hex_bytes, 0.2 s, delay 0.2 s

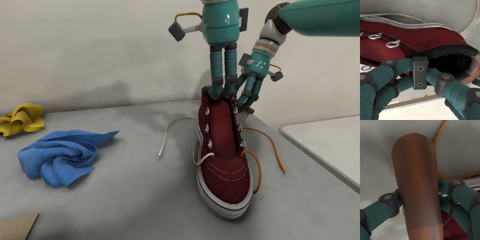R 161 196 427, -39 90 -17, 8 -15 -98, 27, tips 0 -22 145, 12 21 145, -12 23 146. L 81 109 315, 14 98 12, 2 -12 99, 12, tips 0 15 144, 12 -15 146, -12 -14 146. Base. Head -12 30. Camera 1061, 0 50 86, 100 0 0

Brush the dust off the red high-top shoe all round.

79582C70C800800800E6E800800800800800800800800800800800800800800800FFF800800800800800800800800800800800800800800
